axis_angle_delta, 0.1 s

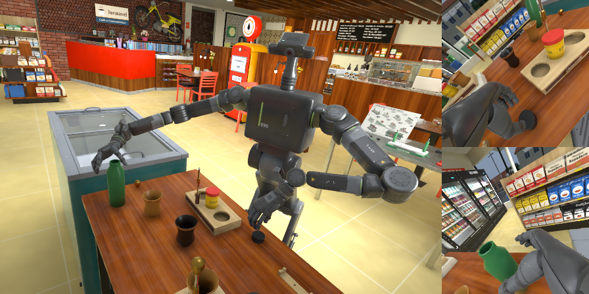R 527 -515 160, 30 84 -46, 94 -34 0, 96, tips 15 -10 124, 21 103 125, 4 103 125, -13 104 122, -28 102 103. L 325 113 84, -3 -4 -100, -82 57 0, 39, tips 15 -20 125, 21 -74 125, 4 -74 125, -12 -74 122, -28 -76 109. Base. Camera 1091 396 703, -78 -50 -38, -57 81 10

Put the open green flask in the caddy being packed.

right position: 0.0 0.0 0.0; thumb: 0.0 0.0 0.1; index: 0.0 0.0 0.0; middle: 0.0 0.0 0.0; ring: 0.0 0.0 0.0; little: 0.0 0.0 0.0
left position: -0.2 0.5 -0.7; rotation: 0.82 -0.55 -0.15 3.3; gripper: 3.9; thumb: 0.0 -0.1 0.0; index: 0.0 0.0 0.1; middle: 0.0 0.0 0.0; ring: 0.0 0.0 0.0; little: 0.0 0.0 0.0
base: 0.0 0.0 0.0
